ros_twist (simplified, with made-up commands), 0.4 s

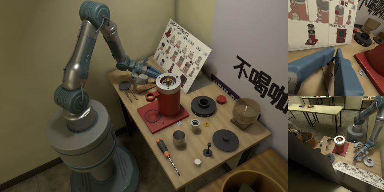R 546 146 63, 81 -39 -44, -42 -91 4, 6. Base. Camera 206 -814 980, 15 67 -73, 94 -32 -10

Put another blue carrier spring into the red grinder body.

twist: {linear: {x: -0.045, y: -0.118, z: 0.223}, angular: {x: 0.00, y: 0.01, z: -0.61}}
gripper: {position: 0.004}
cmd_vel: {linear: {x: 0.000, y: 0.000}, angular: {z: 0.000}}
